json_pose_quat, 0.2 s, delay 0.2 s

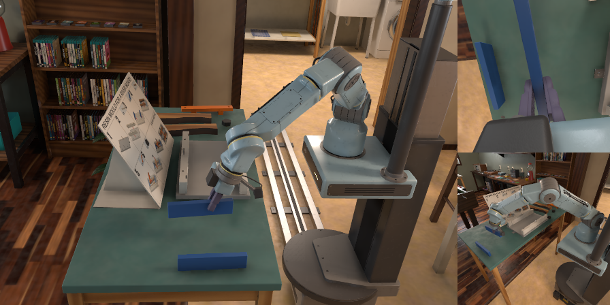R 560 469 903, 39 6 -92, 12 -99 -1, 14. Base. Camera 598 1338 1555, -7 -87 -49, -100 6 5
{"arm": {"position": [0.560, 0.469, 0.903], "rotation": [0.018, -0.978, -0.059, -0.200], "gripper": 0.014}, "base": [0.000, 0.000, 0.000]}

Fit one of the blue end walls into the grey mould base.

{"arm": {"position": [0.533, 0.357, 0.909], "rotation": [0.007, -0.979, -0.028, -0.200], "gripper": 0.006}}
